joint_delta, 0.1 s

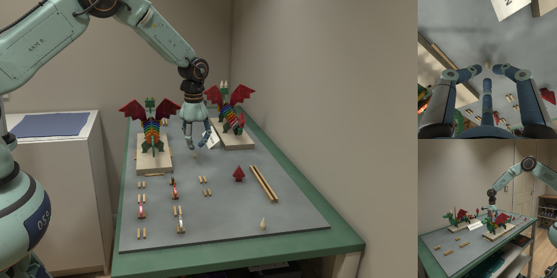R joints -30 43 85 -4 47 88, 497 284 64, 1 0 -100, 56 -83 1, 24, tips 0 -20 147, 17 10 146, -17 10 147. Torso joints 310. Base. Camera 425 -735 514, 11 91 -39, 99 -11 1

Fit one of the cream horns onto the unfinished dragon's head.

R500503501499495500499t500501499i500500500m500500500 B500500500
